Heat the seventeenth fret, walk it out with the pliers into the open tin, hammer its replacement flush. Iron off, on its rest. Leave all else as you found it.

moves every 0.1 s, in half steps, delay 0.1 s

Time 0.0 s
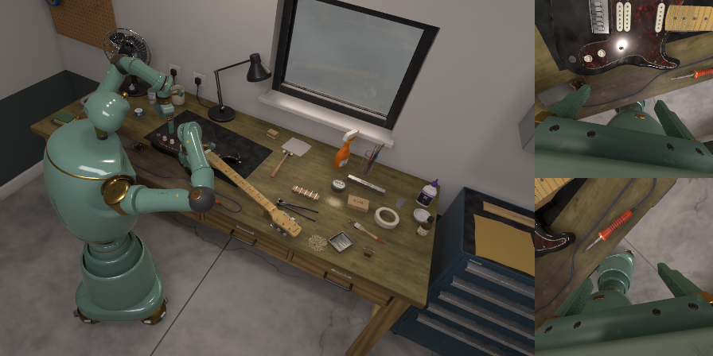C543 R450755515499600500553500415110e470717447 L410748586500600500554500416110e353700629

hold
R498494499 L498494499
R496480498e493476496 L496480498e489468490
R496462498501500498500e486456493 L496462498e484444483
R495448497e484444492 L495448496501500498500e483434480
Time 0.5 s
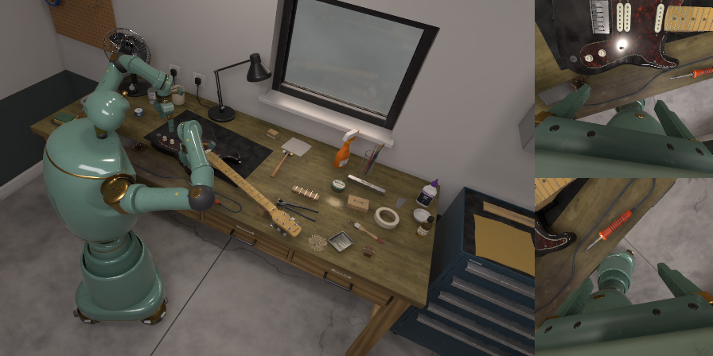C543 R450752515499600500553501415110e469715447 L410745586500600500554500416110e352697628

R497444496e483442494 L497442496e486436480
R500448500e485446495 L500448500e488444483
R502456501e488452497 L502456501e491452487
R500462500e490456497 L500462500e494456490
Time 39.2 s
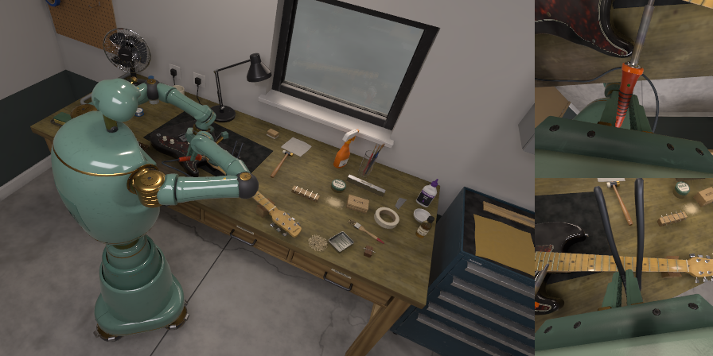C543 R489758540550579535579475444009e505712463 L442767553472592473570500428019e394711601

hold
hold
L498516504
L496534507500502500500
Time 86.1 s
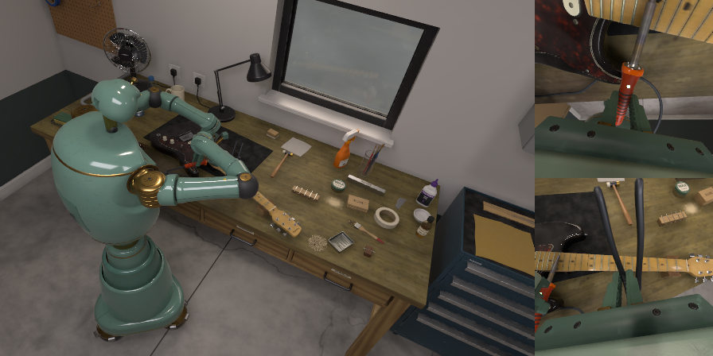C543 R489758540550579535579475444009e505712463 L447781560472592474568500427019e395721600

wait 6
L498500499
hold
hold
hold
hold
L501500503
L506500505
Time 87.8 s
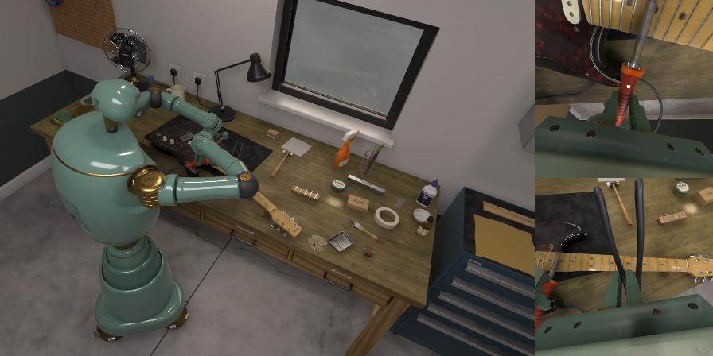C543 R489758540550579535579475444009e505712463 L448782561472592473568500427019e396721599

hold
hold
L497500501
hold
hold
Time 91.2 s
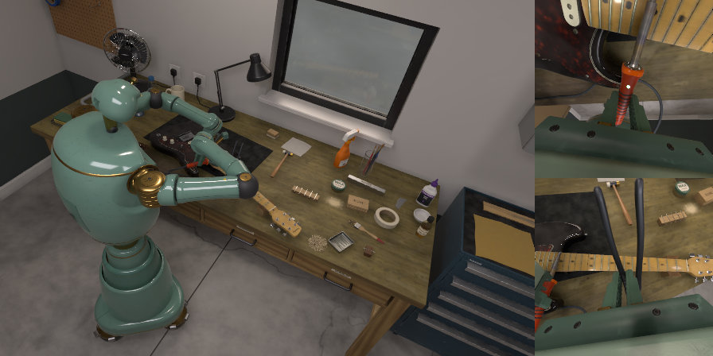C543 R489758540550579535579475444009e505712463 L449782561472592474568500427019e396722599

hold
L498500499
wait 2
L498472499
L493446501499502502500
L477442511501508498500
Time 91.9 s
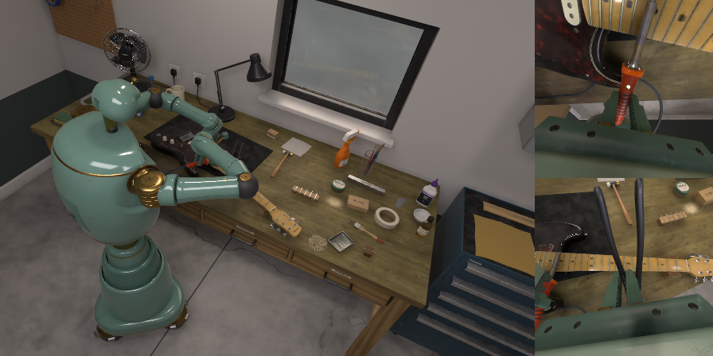C543 R489758540550579535579475444009e505712463 L449780561472592473568500427019e396720599

L456454521501516494500
L427472540502526492500e431490549
L400488554503536490500
L388496561502540487500
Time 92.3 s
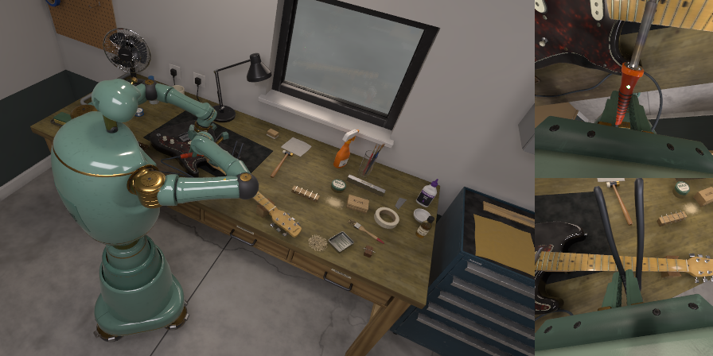C543 R489758540550579535579475444009e505712463 L440771566473594477560498420019e388714606

L386498560503542486500
L387500558503540488500
R496498505502500496500 L386502560503540488500e371518530
R475502532512500488500 L387504558503540488500e366524519
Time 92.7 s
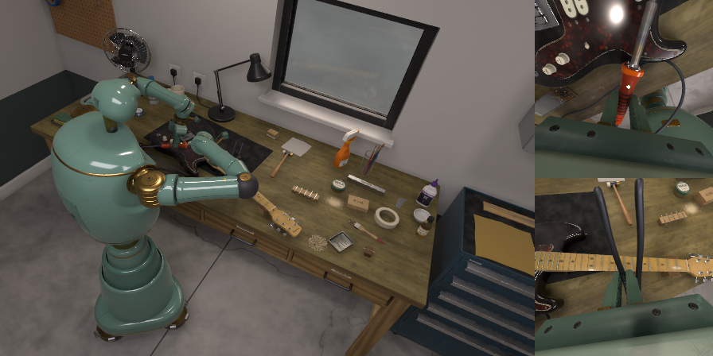C543 R489758540550579535579475444009e505712463 L417770579478597486534494406019e363716617

R454508562523500480500 L387510558503538490500
R444510577528502476500 L389516559503534490500
R441510580528502474500 L390522557503532490500
R439510579528500474500 L390528555503532490500
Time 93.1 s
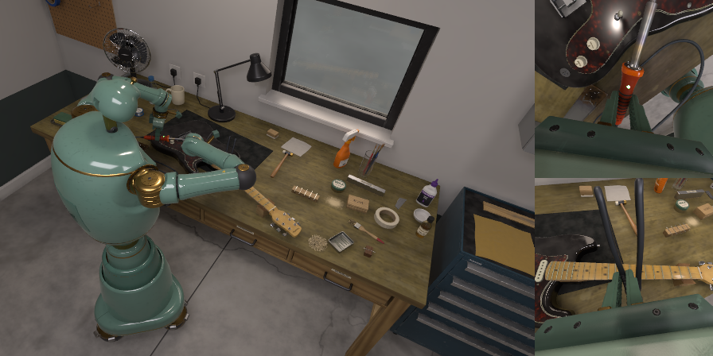C543 R481760551560567544575473440009e502714479 L393773591484598493507494400019e334721619

R440510577528498474500 L391534554502530492500
R440508577530500475500 L391536554502528492500
R441508576530500475500 L394538553504526493500
R441508576528500474500 L396538554504526493500
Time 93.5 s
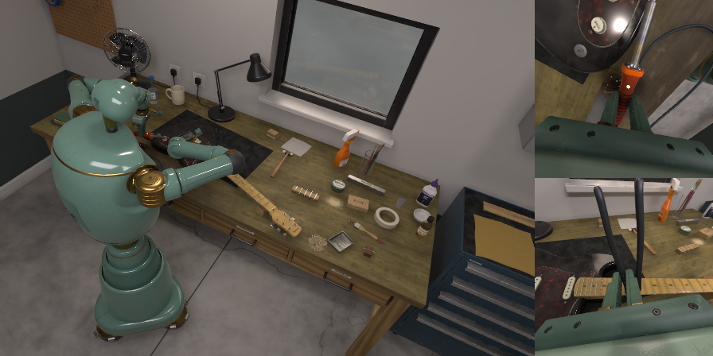C543 R469763568571545554569472433009e491719502 L370780603490599496484495401019e303722609

R443508570526500475500 L396538554503526490500
R462504541517498484500 L396538554503526490500
R484500514507498495500e481504515 L400536549502524492500e444474432
L439520528503514495500
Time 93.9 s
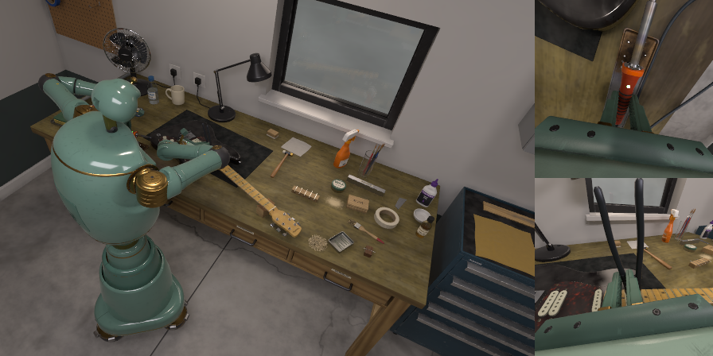C543 R459765581577522560564472428009e477729515 L348789616497600499466498406019e284714593

L480504510503506499500
hold
hold
hold
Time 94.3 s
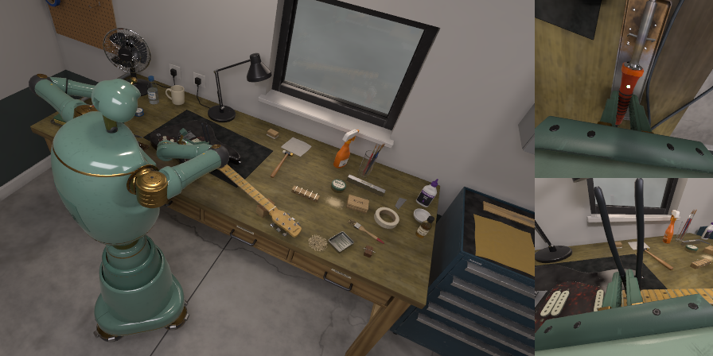C543 R459765581577522560564473428009e476728516 L340791620499600500459500409019e280712588

hold
L503498499
hold
hold
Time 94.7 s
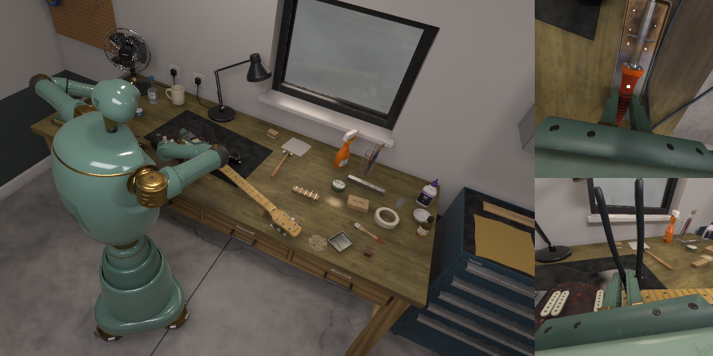C543 R459765582577522560564473428009e476728516 L340791620499600500459500409019e280712588

hold
L497524487500498500500
L495550478500496500500
L497552479
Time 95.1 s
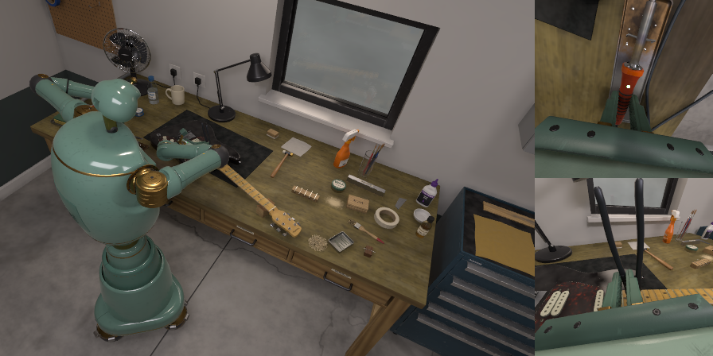C543 R459765581577522560564473428009e476728516 L340795618498600500460500408019e281712588

L500538487501498498521
L500522491
hold
hold
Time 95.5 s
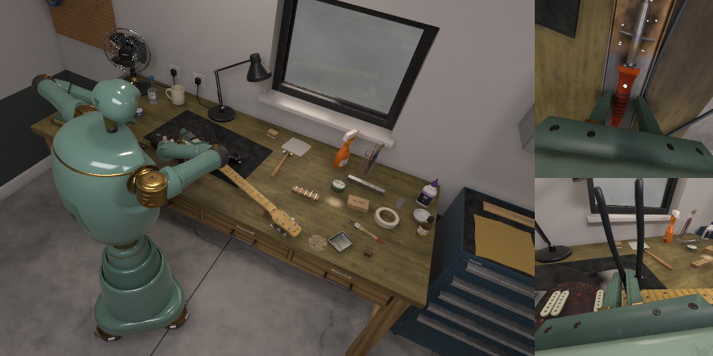C543 R459765582577522560564473428009e476728516 L340802616499600501462500408040e282713590

hold
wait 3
L500456500500500500503
L503414499500498500507
L517400493498494499500e487490480
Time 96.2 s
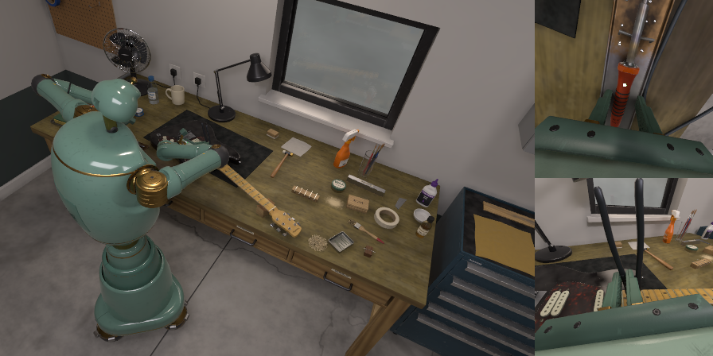C543 R459765582577522560564473428009e476728516 L340799616499600501462500408040e281712588

L536406486496488498504
L560414483496480498500
L577420475495474497504
L587424472493472496500
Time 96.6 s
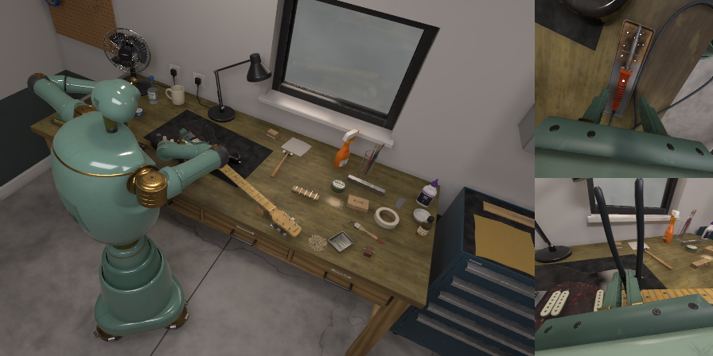C543 R459765581577522560564473428009e476728516 L347779614500600499470500404051e280711588

L592422472493470496504
L592424472495468497500
L592424472495468497505
L593424470494468495500e600518569
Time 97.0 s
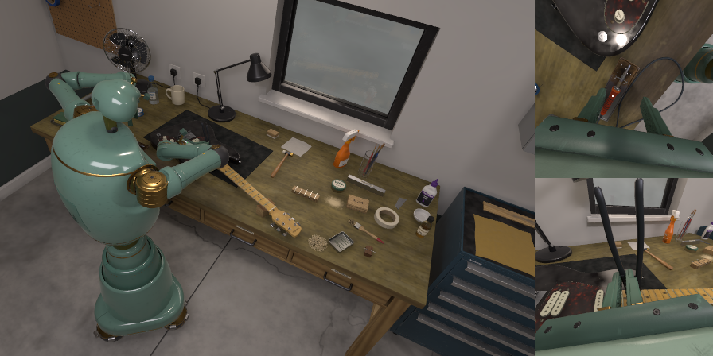C543 R459765581577522560564473428009e476728516 L366763608503600496492496400059e293716601

L595426471494470495504e602500561
L595432469495470496500
L600436469495470496507
L601446467494470495500
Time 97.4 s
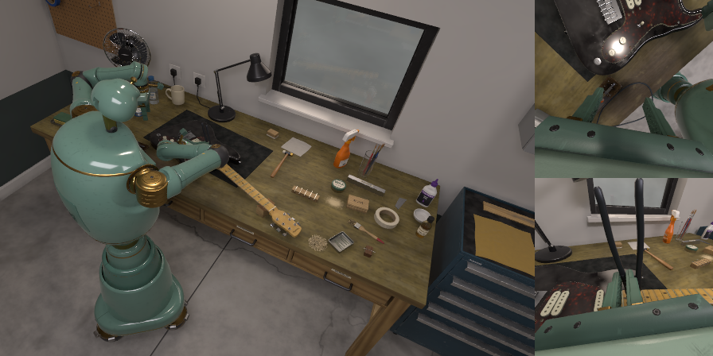C543 R459765582577522560564473428009e476727516 L386747601507599493515492401068e314717614

L605454467494470495508
L608464466494472495500
L611470465495472496508
L613478464495472496500e613484497
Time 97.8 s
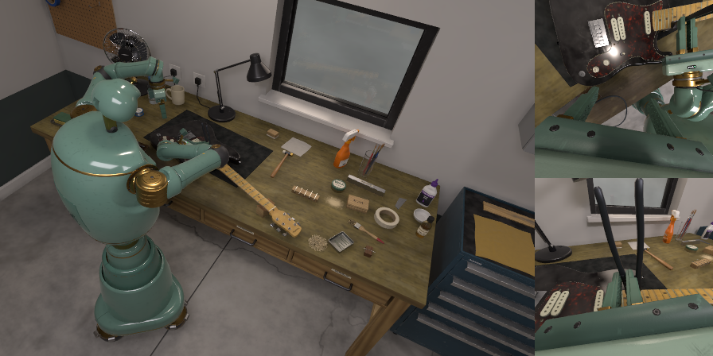C543 R459765582577522560564473428009e476727516 L408738595511599491536488407083e338711619

L616484463495474496508
L616488463495474493500
L618488464495474493509
L618490464496474494500
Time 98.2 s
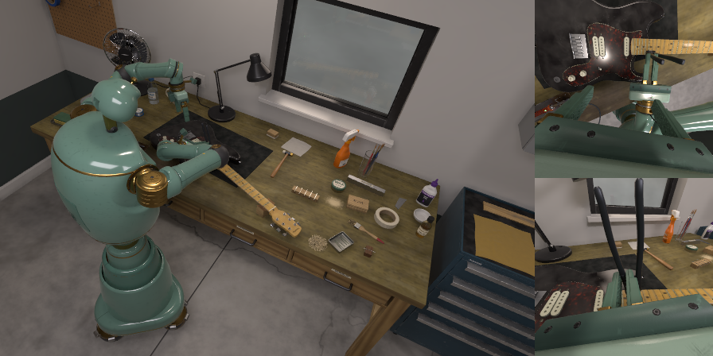C543 R459765582577522560564473428009e476727516 L432734587515598491553484417099e361706617

L608490466496474494500
L570494476498484495500e557502475
hold
hold
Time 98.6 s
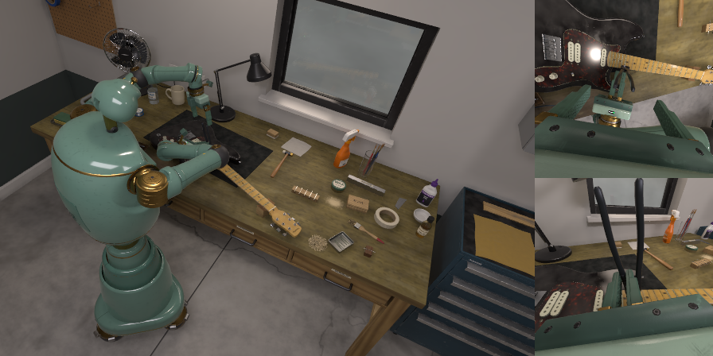C543 R459765581577522560564473428009e476728516 L454732580519598491566481427108e379703609

hold
hold
L501498498
L503510499
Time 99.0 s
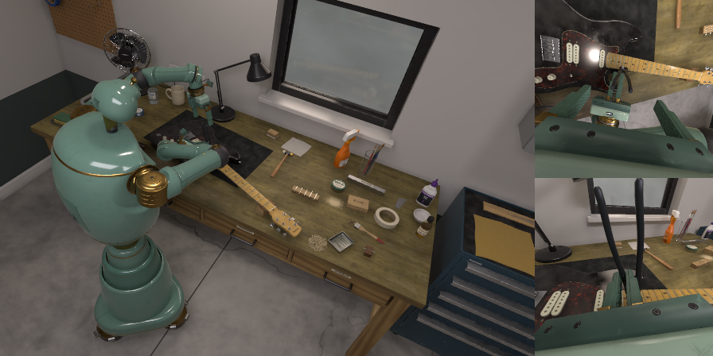C543 R459765581577522560564473428009e476728516 L454732580520598491566480427108e380704610

L506532496
R498498499 L510548494
L511552492500500500500
L511552492
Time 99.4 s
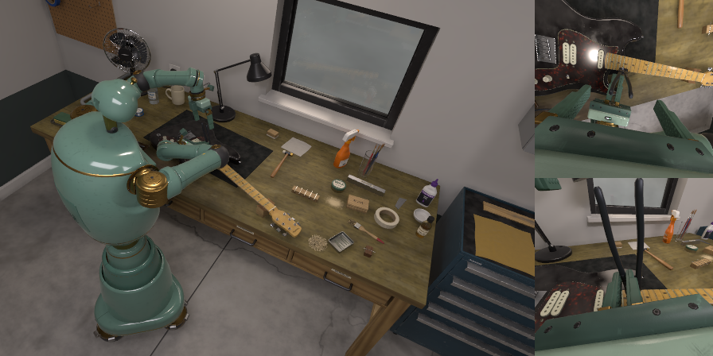C543 R459765581577522560564473428009e476728516 L455738580520598491566480427108e381708610

L510552494
L510552494
L510552494
L507540495e504536497
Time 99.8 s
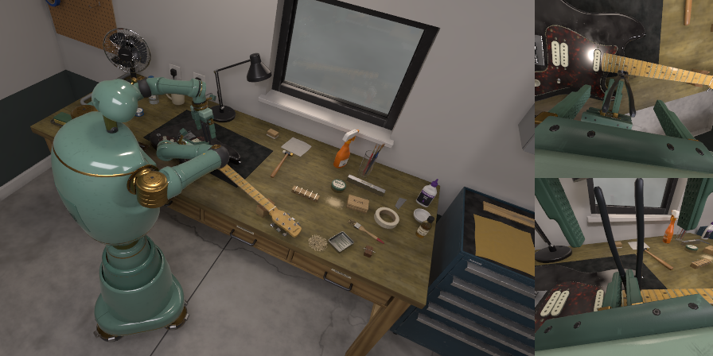C543 R459765581577522560564473428009e476728516 L457750579519598491566480427108e382715610

L504518497
hold
hold
R507498490509498509500 L508500488509498509500
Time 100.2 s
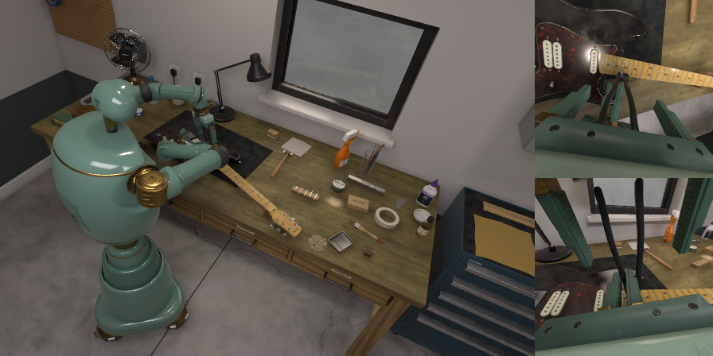C543 R459765581577522560564473428009e476728516 L459755578520598491566480427108e383720609

R515496483518498518500e532510471 L517500479518498518500
R520496477523498520500e539524461 L526498470523498522500
R518498478523498520500e536530458 L528500469523496522500
R517498479523498520500e535530455 L528502471523496520500
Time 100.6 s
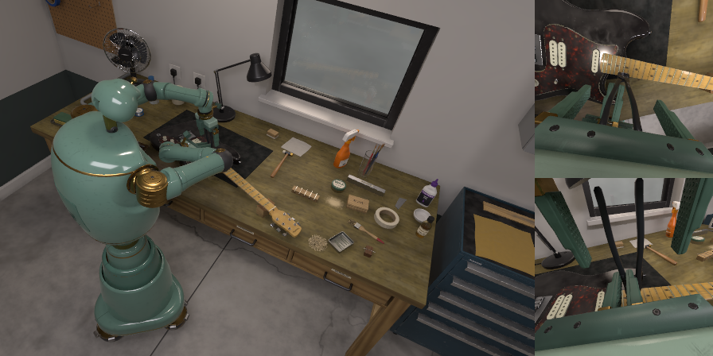C543 R461765579574523564567487427009e482730511 L462755575509600501568495427108e392714603

R515498483520498519500e529528459 L521504475521498517500
R503504495505500503500e507536481 L504504493504500502500
R491504509488502488500e485536504 L485502513488502488500
R487502514486502487500e484522510 L481500520486502487500
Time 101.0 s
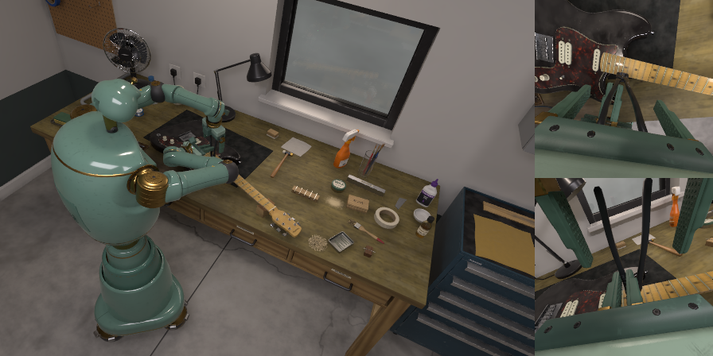C543 R464765575570523567568503427009e486737503 L466756570499599513569510428108e401709594

Re494508504
R500498496
hold
hold
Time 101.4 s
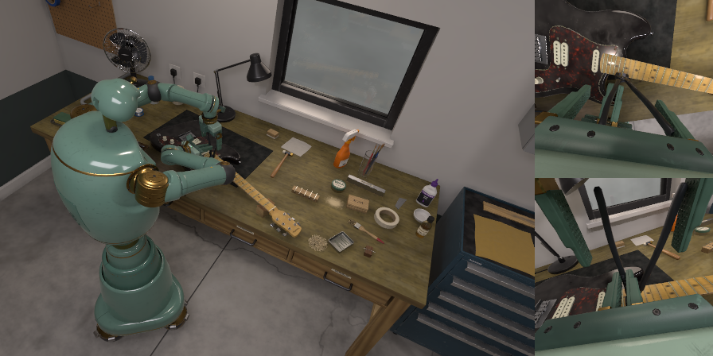C543 R463766577572524565568495427009e484740505 L464756572505600507569502427108e397712599

hold
R497498501 L495500502
R500498500 L495500502
hold
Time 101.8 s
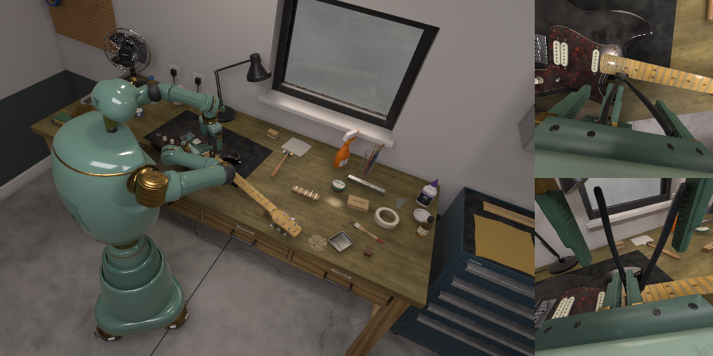C543 R463766577572524565568495427009e484740505 L464756573504600507569502427108e396712599

R497498501
hold
hold
R499500497 L503498499
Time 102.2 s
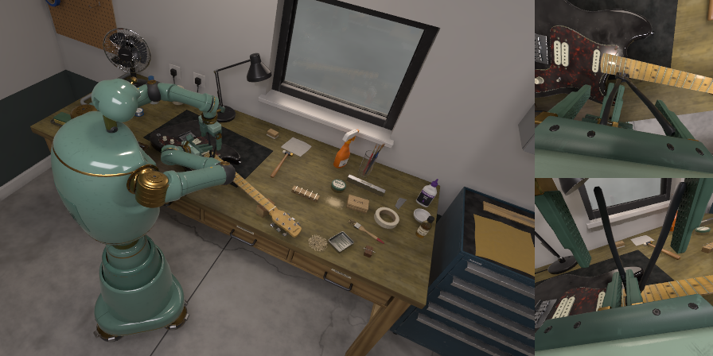C543 R463766578572524565568495427009e484740505 L463757573504600507569502427108e396712599

R499502497501498498500e501510494 L504500500
R502504496e503516490 L503502499
R502504496e502516492 L501504498
hold
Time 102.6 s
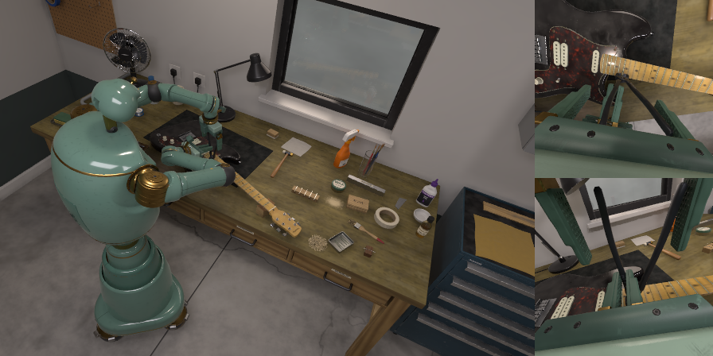C543 R463767577572523566568495427009e484741504 L464757573504600507569502427108e396712599

hold
R498498499
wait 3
R499498497 L502498496
R500498496 L503498495
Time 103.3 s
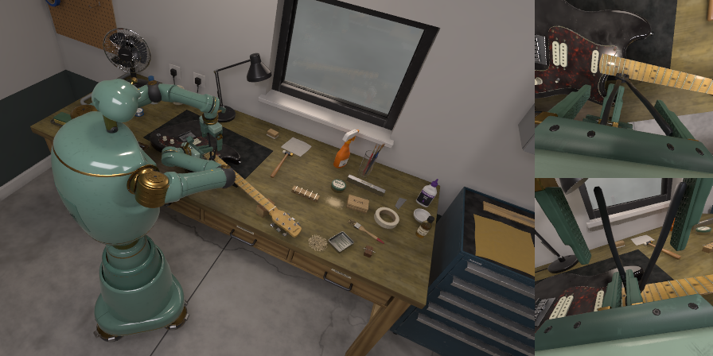C543 R463767577572523566568495427009e484743503 L464757573504600507569502427108e397712599

hold
hold
hold
L498500499
R500500500e498512495 L498502499
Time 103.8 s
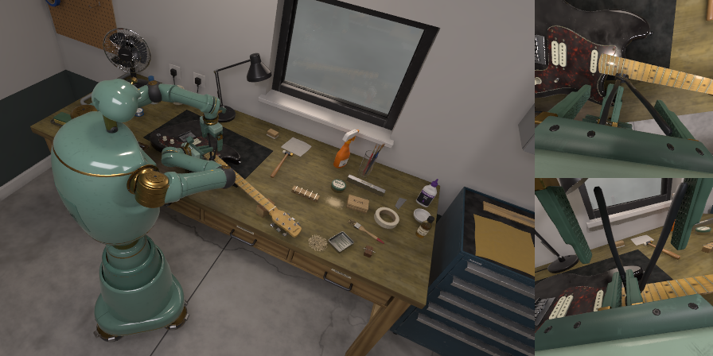C543 R463767577572523566568495427009e485743503 L465757572504600507569502427108e397712598

hold
R499500497
hold
hold
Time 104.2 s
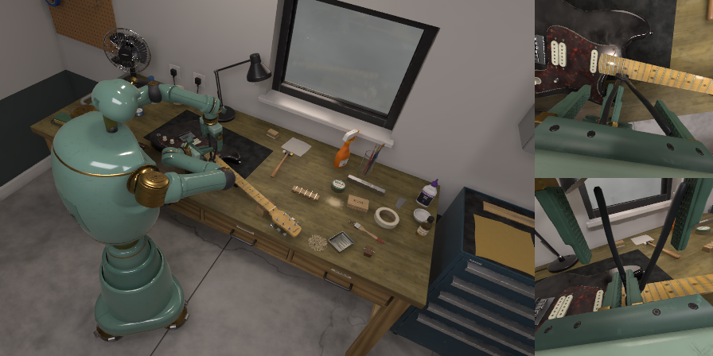C543 R463768577572523566568495427009e484744502 L465758572504600507569502427108e397712598

L500500500
R498500499e497512496 L500502500
hold
L499500497
hold
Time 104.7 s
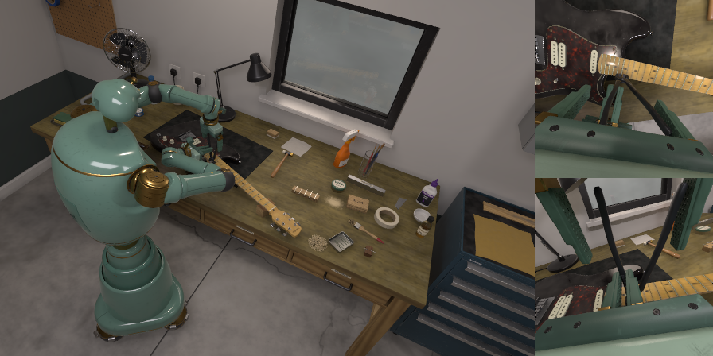C543 R463768577572523566568495427009e484746502 L465758573504600507569502427108e397713598

hold
R500500500 L498500499
R500502500e498512495
hold
hold
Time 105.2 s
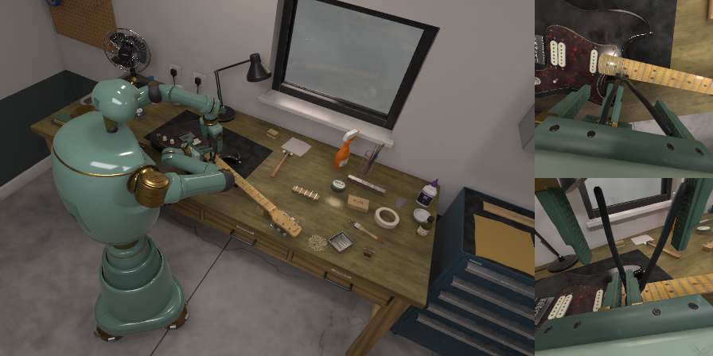C543 R463768577572523566568495427009e484747501 L465758572504600507569502427108e397713598

L500500500
hold
hold
R498502504 L496496505
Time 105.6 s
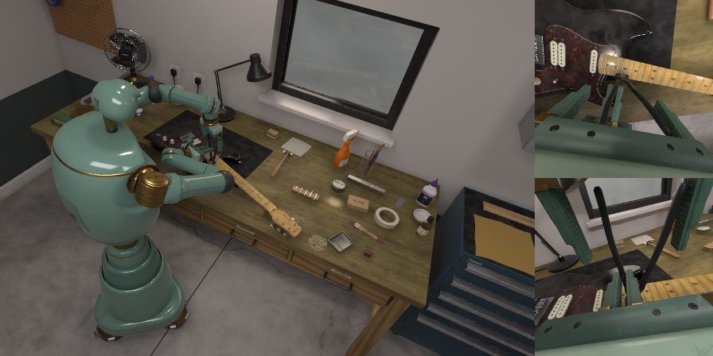C543 R463768577572523566568495427009e484747501 L465758572504600507569502427108e397713598

R496504507e493510501 L493492510502500501460
L495494511502500501460
R498504504 L497498505500500500460
L499500502500500500460
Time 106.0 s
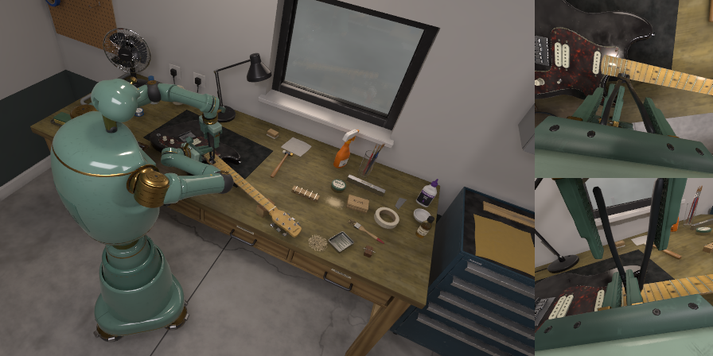C543 R462768578572522566569494427009e483749501 L464757574504600508569503427057e396712599

L499500502500500500490
L501500503500498500490
L501500503500498500490
hold
L498500504
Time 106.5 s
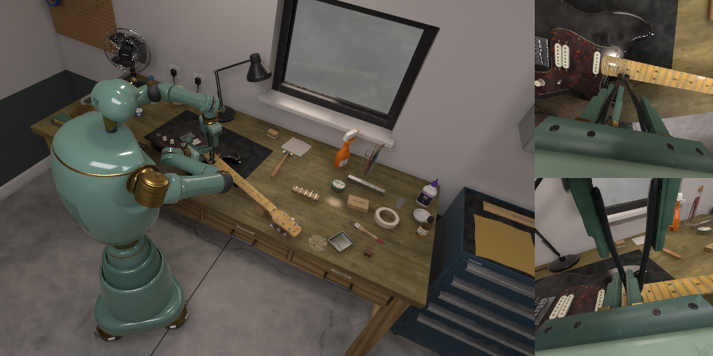C543 R462768578572523566569494427009e483749501 L464757574504600508568503426055e396712599

hold
L500500500498498499490
L501500498500498500490
L500500500502498501490
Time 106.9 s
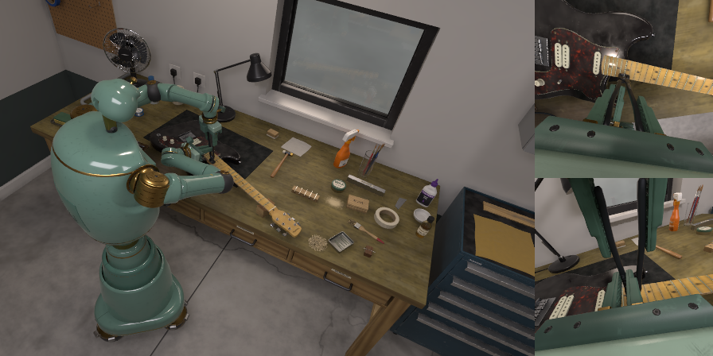C543 R463768578572522566568495427009e483749501 L464757574505600507568502427043e396712599

L500500500500500500490
L500500500500500500490
hold
hold
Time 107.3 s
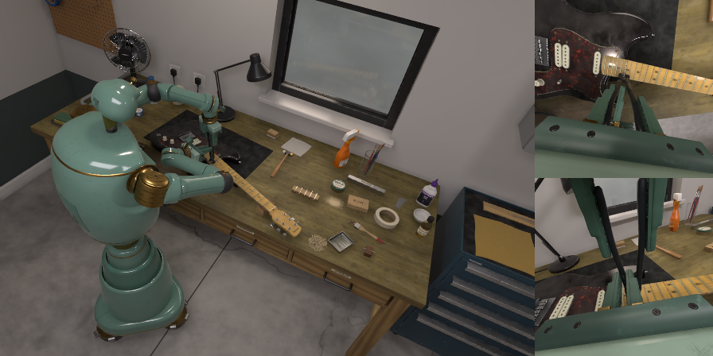C543 R463768578572522566568495427009e483749501 L464757574505600508568502427043e396712599

hold
hold
L502502501
hold
hold
L500500500
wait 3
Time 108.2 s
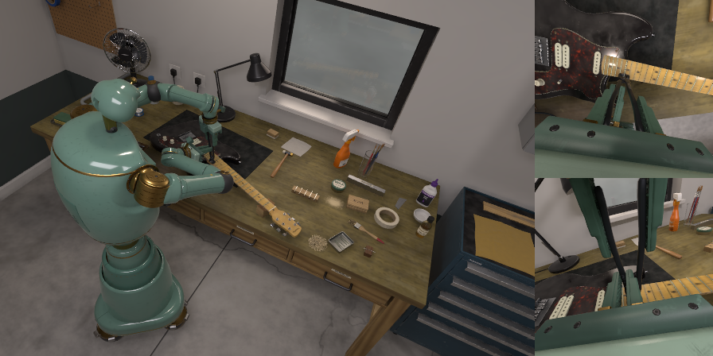C543 R463768578572522566568495427009e483749501 L464757574505600508569503427043e396712599

L500500500500500500540
L500500500500500500540
L500500500500500500540
L500500500500500500525
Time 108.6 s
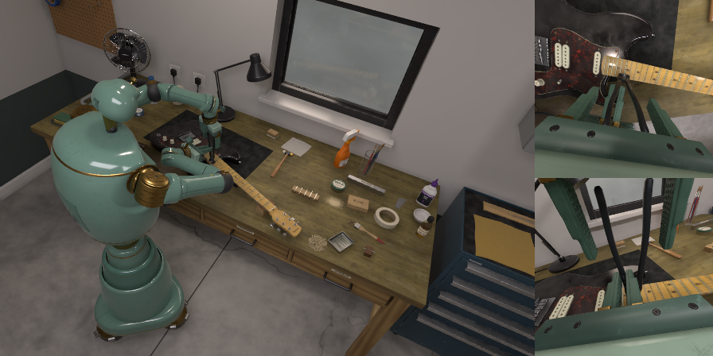C543 R463768578572522566568495427009e483749501 L464757574505600508569502427096e396712599

hold
hold
hold
hold
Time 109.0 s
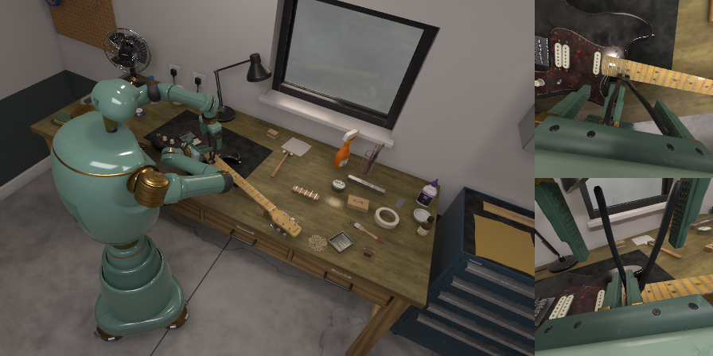C543 R463768578572522566568495427009e483749501 L464757574505600508569502427108e396712599

R508498493507500508500e508510484 L512494490507498508500
R515492487511500514500e517512470 L520490486512498512500
R521492497505500512500e516498481 L526492497505500512500
R521492512496500505500 L521496517496500507500
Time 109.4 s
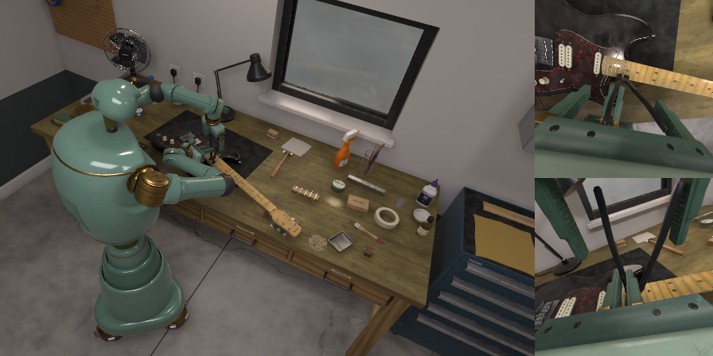C543 R464768577569525568569503428009e485750498 L467756573499599513569510428108e400709595

R513496515493502496500 L508500520491500500500
R512500512495504493500 L500504513492500494500
R499506506495502493500 L494506508495500493500
R494506504494500495500 L490504506495500493500
